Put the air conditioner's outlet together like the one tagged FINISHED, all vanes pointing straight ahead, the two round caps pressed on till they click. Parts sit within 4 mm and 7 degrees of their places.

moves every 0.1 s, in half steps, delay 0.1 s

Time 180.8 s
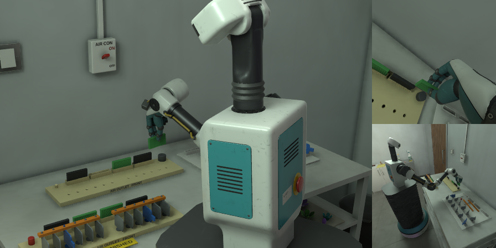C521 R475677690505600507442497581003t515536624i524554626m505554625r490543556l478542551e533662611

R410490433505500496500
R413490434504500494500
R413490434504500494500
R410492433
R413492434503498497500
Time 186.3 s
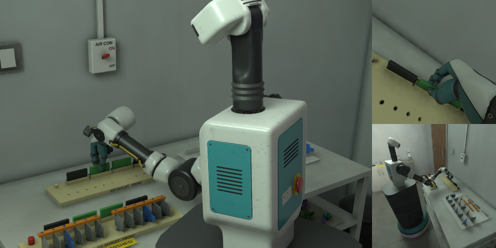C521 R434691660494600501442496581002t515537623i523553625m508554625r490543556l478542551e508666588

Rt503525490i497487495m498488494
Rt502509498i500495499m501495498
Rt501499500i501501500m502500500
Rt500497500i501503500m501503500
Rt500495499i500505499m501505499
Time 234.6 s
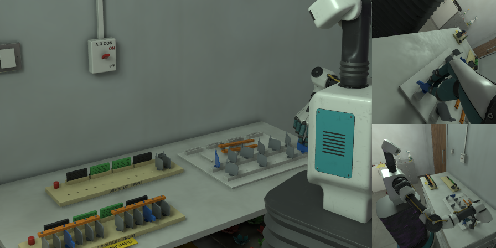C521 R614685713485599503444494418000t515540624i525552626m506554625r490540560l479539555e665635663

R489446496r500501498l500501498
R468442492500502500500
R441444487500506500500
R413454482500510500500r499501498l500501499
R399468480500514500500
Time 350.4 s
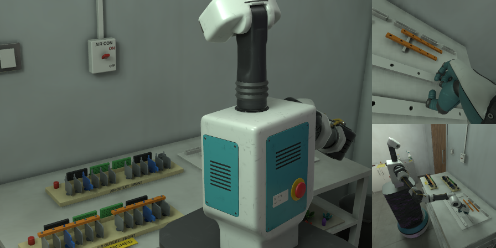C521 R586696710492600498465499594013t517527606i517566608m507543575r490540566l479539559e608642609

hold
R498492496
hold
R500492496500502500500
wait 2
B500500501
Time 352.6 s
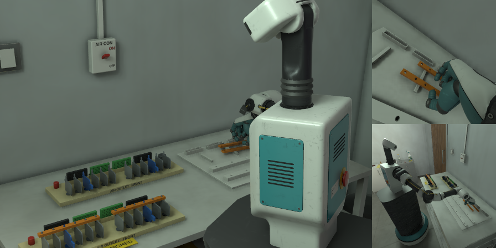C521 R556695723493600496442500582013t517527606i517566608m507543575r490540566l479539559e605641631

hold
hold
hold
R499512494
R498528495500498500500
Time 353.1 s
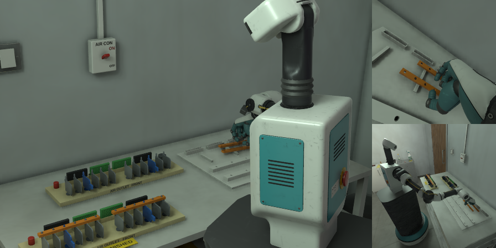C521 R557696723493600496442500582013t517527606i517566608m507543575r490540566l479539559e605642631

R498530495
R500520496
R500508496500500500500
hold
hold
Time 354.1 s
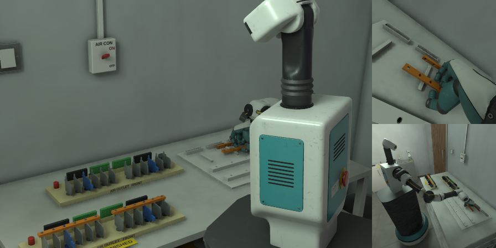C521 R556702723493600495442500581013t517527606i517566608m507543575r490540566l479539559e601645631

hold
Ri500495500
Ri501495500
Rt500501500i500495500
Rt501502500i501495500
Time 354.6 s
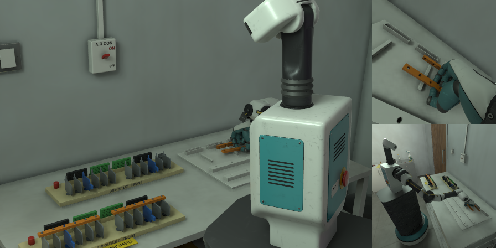C521 R556702723493600495442500581004t517532606i518559608m507543575r490540566l479539559e601645631

Rt500499500i500499500
Rt501502498i501498498m500500498r500500498l500500499
R502494495m500500497r500500497l501500497
R500488496t500504498i500496498m500500497
R498480496t500503499m500500497r500500497l501500497
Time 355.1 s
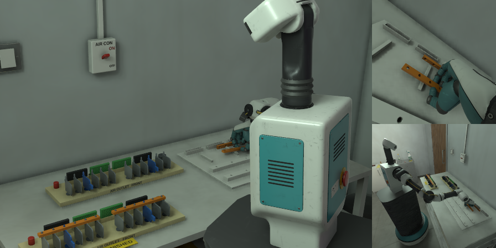C521 R556701723493600495442500581002t518533605i519558608m507543572r491540563l479539557e602645631

R495478494m500500497r499500497
R491478489m500500497l500500498
R482474484i501495498m500500497r500500497l500501498
R470470478
R452470467m500500497r500501498l500501498
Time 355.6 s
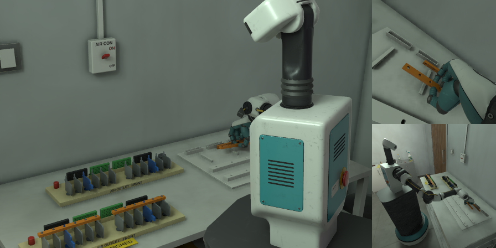C521 R553697721493600495442500581002t518534606i518558608m507543568r490540559l479540554e604644631

R434472455502500499500
R418476445501500497500
R408478443501500497500m500501499r500501499l500501499
R403480441
R403482441502500499500
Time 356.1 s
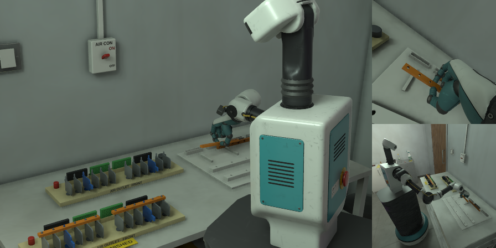C521 R531691708495600496442500581002t518534606i518558608m507544565r490542558l478541552e599651628

R403482441503500497500
R405482440
R402482439501500497500
R405484440503500497500
R405484440
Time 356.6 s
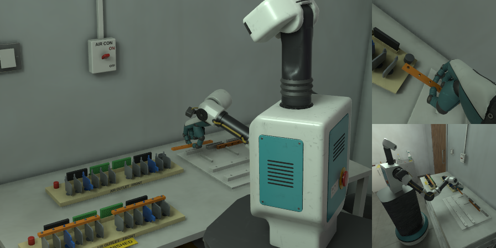C521 R506687693497600498442500582002t518534606i518558608m507544565r490542557l478541552e575665620

R405484440501500497500
R403484441501500497500
R403484441t499501499i501495497r499501500
R411488444503500497500
R422492449
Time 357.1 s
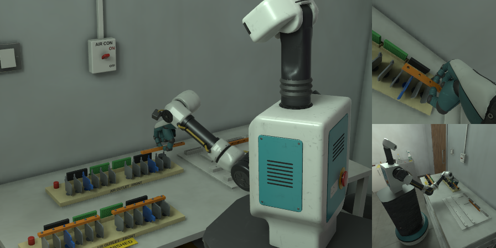C521 R481684678499600499442500582003t518534606i518558608m507544565r490542557l478541552e548668607

R438500460
R457506473
R478504486
R495500494
hold
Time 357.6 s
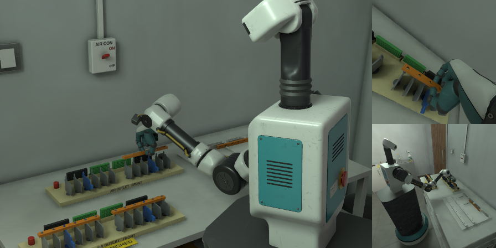C521 R472685672500600500442500582003t517534606i518558608m507544565r489542557l478541552e540667601

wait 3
R501498497
R502498499
R502498499
hold
hold
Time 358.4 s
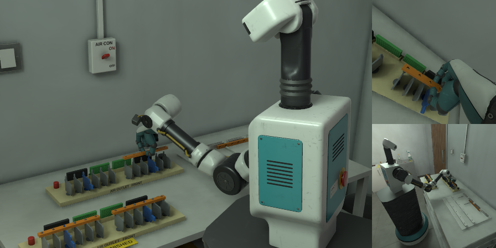C521 R472686672500600500442500582003t517534606i518558608m507544565r489542557l478541552e540667601

R497506499503500501500
R496514500504500500500
R497516497
R499510498
R501510497
R501508497
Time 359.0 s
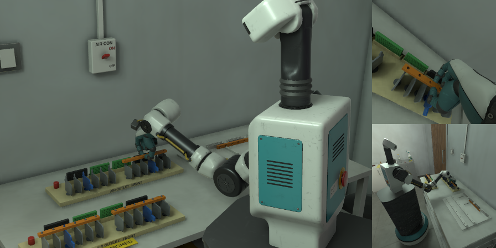C521 R471689672500600502442499582003t517534606i518558608m507544565r489542557l478541552e540668600

R501504497
hold
hold
Rt500501500i501496498
Ri500499499
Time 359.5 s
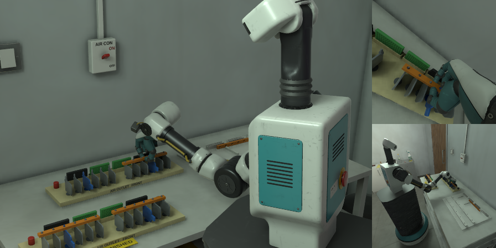C521 R471691672500600502442499582003t517534606i518558608m507544565r489542557l478541552e540668600

Rt500499500i500501500
Rt500497500i500503500
Rt500494500i500505500
Rt500494500i499507499m500499504r500498503l500500502
Rt500498500i499504499m500500506r500498504l500500503
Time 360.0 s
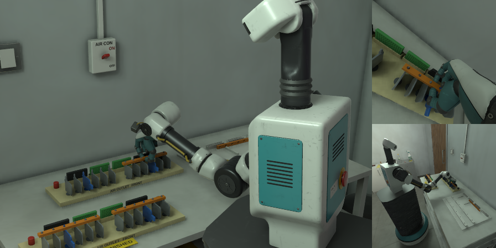C521 R471691672500600502442499582009t517529606i518563608m507544565r489542557l478541552e541668600

Ri499502500m500500506r500499503l500499504
R501494497m499500505r500500502l501498505
R501482497r500500502l501498503
R501468497m500500502l501499503
R501456497r500500502
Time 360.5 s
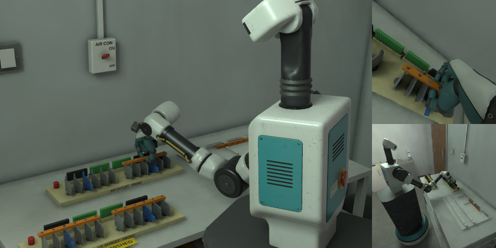C521 R471689672500600502442499582012t518528606i517566608m506543573r490541563l479539558e540668600

R501452497m500500501r500500502
R501454497r500500502
R501462497r500500502
R499476498
hold
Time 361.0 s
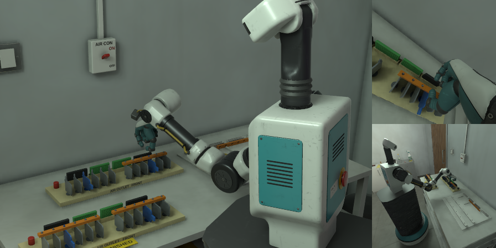C521 R471679672500600502442499582011t518528606i517566608m506543574r490540566l479539559e538665602

R501496497
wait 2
Rt500497504i499503506
Rt500487514i497515515
Rt500475518i497530516
Rt499467512i499533508
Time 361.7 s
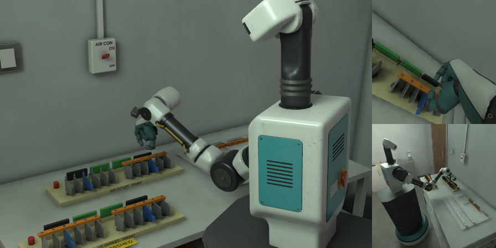C521 R471679672500600502442499582025t518520616i515577620m506543574r490540566l479539559e538665602

Rt500474503
Rt498486499i501509498
Rt498493498
Rt498497499
hold
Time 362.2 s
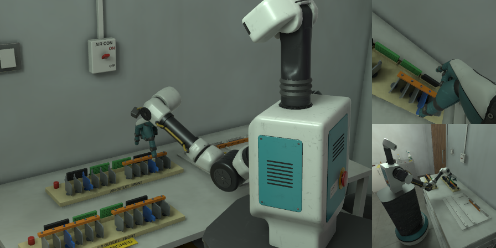C521 R471679672500600502442499582070t516489623i515604624m506543574r490540566l479539559e538665602

hold
hold
R516494510t500517501i500488501
R535494524
R554498542502500499500t500515501i500487501
R568504553503500497500t500514500i500489500
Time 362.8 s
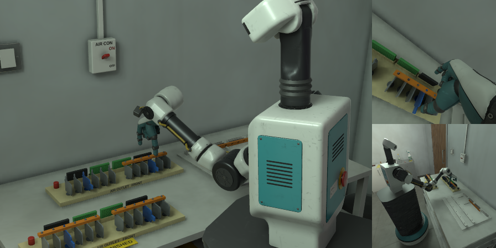C521 R475679676500600502442499582050t515503624i515593625m506543574r490540566l479539559e543665606

R578504561504500494500t500514500i500488500
R583506563504502494500t500513500i500490500
R584506565504502494500t500510500i500489500
R585508567504500494500t500509500i500488500
R585508567504500494500t500508500i500487500
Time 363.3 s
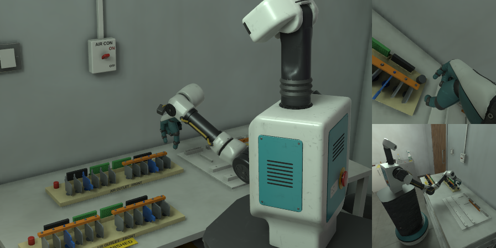C521 R496682693505600505443499582024t515521624i515576626m506543574r490540566l479539559e560663618

R585508567504500494500t500508500i500493500
R585508567506500493500t500503500i500494500
R587508566506502493500t500503500
R586508564504502494500t500503499i501493498
R585506567504500494500t500502500i500499500
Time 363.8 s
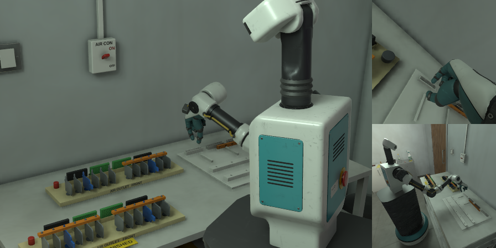C521 R516685710510599508443500582011t515528624i515565626m506543574r490540566l479539559e571658625

R585508567504500494500
R584508565506500495500
R580510560505502496500
R570512554503500497500
R553514540503500497500
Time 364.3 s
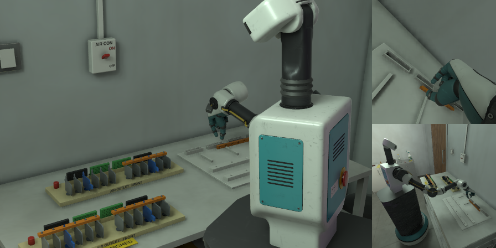C521 R540688730515598511443500582008t515530624i515564626m506543574r490540566l479539559e577648632

R538516527
R521510512
hold
hold
hold
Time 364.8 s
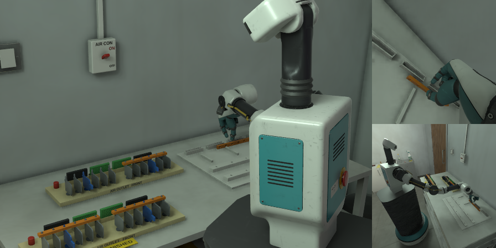C521 R546692735517598512443500582008t515530624i515564626m506543574r490540566l479539559e575645633

hold
hold
R501494493
hold
hold
hold
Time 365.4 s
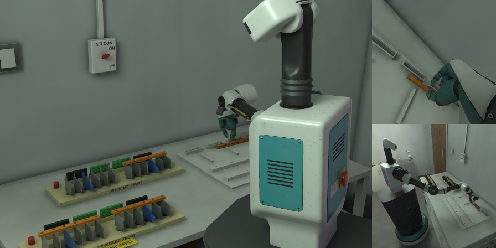C521 R546692735517598512443500582008t515530624i515564626m506543574r490540566l479539559e576646633

R502512495503500503500
R504526494504500505500
R504530494
R502518495
R499508494501500502500
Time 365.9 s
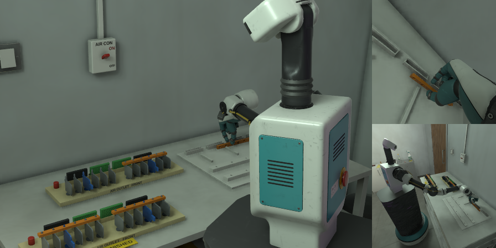C521 R547697735515598513443497582008t515530624i515564626m506543574r490540566l479539559e577648632

hold
hold
hold
hold
Rt500505500i501493500
hold
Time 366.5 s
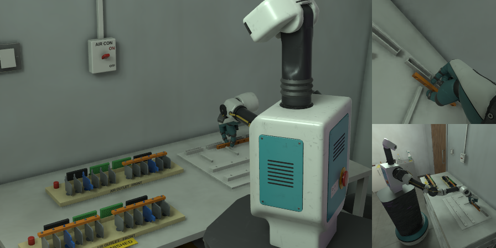C521 R546698735514598514443497582007t515531624i515562626m506543574r490540566l479539559e577648632

Rt500505500i501492499
Rt500505500i501493499
Rt500504500i501494500
Rt500504498i500496498
Rt501510496i502489495m500500498r500500498l500500498
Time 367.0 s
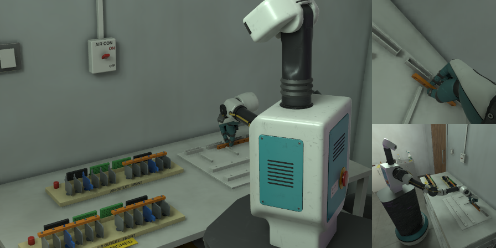C521 R546698735514598514443497582000t515536625i516555626m506543574r490540566l479539559e577648632

Rt502517493i503484492m500500497r500500497
Rm500500497l501500497
Rm500500497r500500497
R500494496m500500497r500500497l501501497
R500488496m500500497
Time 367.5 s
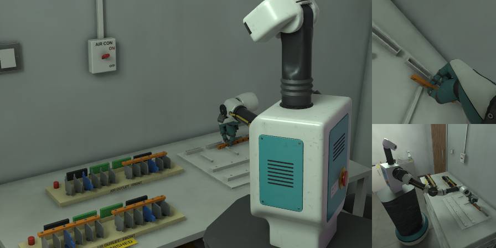C521 R546698735514598514443497582000t516537624i518555625m506543569r490540562l479539556e577648632

R500482496m500500497r500501497l500500498
R503478497m500500497l500500498
R503476497
R502474495m500500497r500501497l500501498
R502474495
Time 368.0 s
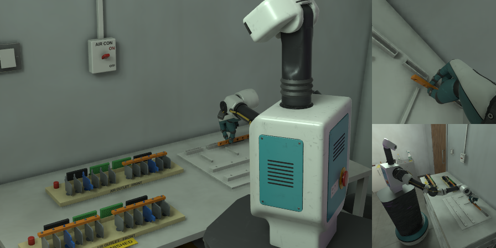C521 R546694735514598514443497582000t515537624i518555625m506543566r490541559l479540553e578648632

R502480495
Rt503515495m500501499r500501499l500501499
hold
hold
R503492488512508501500
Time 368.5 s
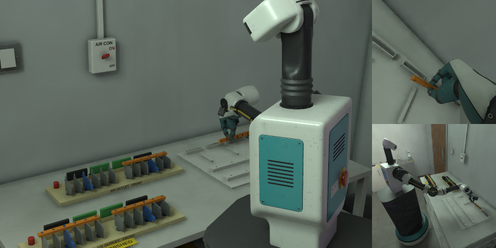C521 R547692735514598513443497582000t515537624i518554625m506544563r490542556l478542551e579647632

R505488478522514505500
R501488464531514510500
R492488458533510514500
R480494450532506516500
R470496443529500520500t504516494
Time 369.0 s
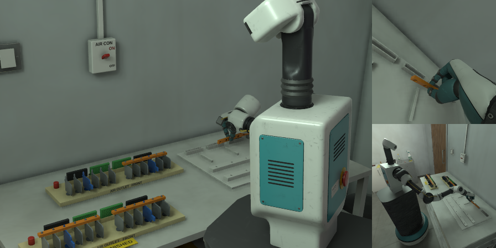C521 R545690727508593536453471584000t515537624i518554625m506544563r490542556l478542551e600655625

R463496433526496523500
R460498426524492524500
R461502423520490524500
R465504428512490521500
R475506445507492516500
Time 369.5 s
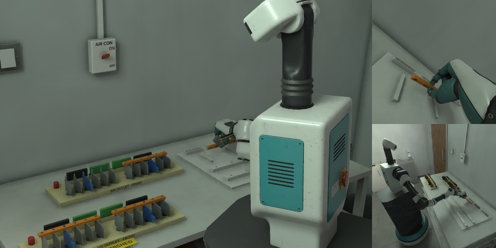C521 R536690712489584552456449574000t516537624i518554625m506544563r490542556l478542551e612658618

R483510462505494511500
R491508480
hold
hold
hold
hold
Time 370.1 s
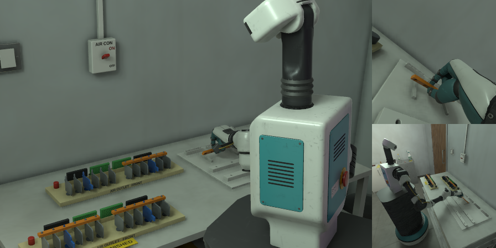C521 R532692705482582554457444571000t516537624i518554625m506544563r490542556l478542551e616660614

hold
R501496502
hold
Rt505516494
R499496498
hold
R499498498
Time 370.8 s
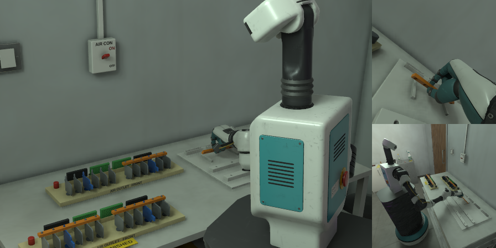C521 R532692706482582554457444571000t517537624i518554625m506544563r490542556l478542551e615660614

R500504496503496497500
R502512495505494491500
R502514495506496493500
R499510498
R499504498
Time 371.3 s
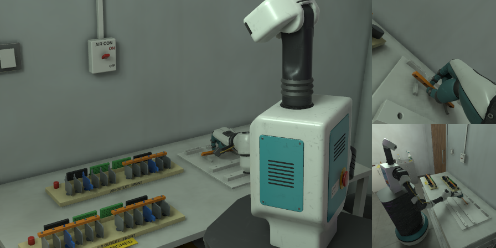C521 R533695705484581556453444568000t518537624i518554625m506544563r490542556l478542551e615662612

hold
hold
hold
Rt501512496i500488496
Rt501504499i500496499
Rt500499500i500501500
